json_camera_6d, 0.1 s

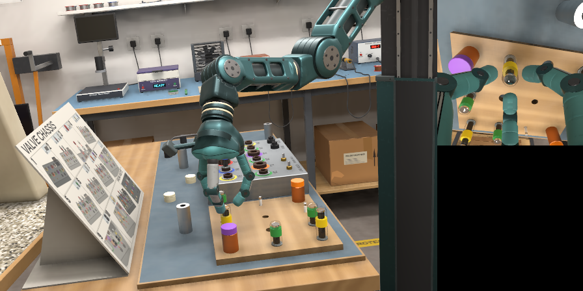R 11 106 968, 10 96 26, 29 -28 91, 33, tips 0 -25 152, 21 12 152, -22 12 153. Base. Camera 452, -10 -96 -26
{"arm": {"position": [0.011, 0.106, 0.968], "rotation": [-0.952, 0.020, 0.306, 0.288, -0.283, 0.915], "gripper": 0.033, "thumb": [0.000, -0.025, 0.152], "index": [0.021, 0.012, 0.152], "middle": [-0.022, 0.012, 0.153]}, "base": [0.000, 0.000, 0.000]}

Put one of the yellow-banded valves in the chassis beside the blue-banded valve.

{"arm": {"position": [0.012, 0.122, 0.973], "rotation": [-0.952, 0.018, 0.305, 0.288, -0.281, 0.916], "gripper": 0.024, "thumb": [0.000, -0.021, 0.152], "index": [0.018, 0.010, 0.152], "middle": [-0.017, 0.010, 0.153]}, "base": [0.000, 0.000, 0.000]}
